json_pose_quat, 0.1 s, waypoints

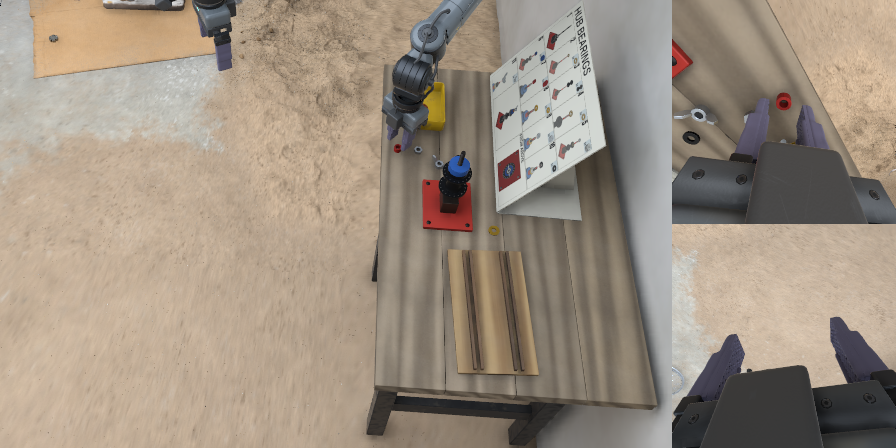R 578 -93 1096, 0 0 -100, 36 93 0, 94. L 320 221 861, 0 0 -100, -2 -100 0, 32. Base. Camera 1227 814 2153, -41 -35 -84, -70 72 5
{"right": {"position": [0.578, -0.093, 1.096], "rotation": [0.000, 0.183, 0.983, 0.000], "gripper": 0.094}, "left": {"position": [0.320, 0.221, 0.861], "rotation": [0.002, 1.000, -0.008, 0.001], "gripper": 0.032}, "base": [0.000, 0.000, 0.000]}

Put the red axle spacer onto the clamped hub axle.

{"right": {"position": [0.579, -0.093, 1.095], "rotation": [-0.002, 0.186, 0.982, 0.002]}, "left": {"position": [0.320, 0.221, 0.859]}}
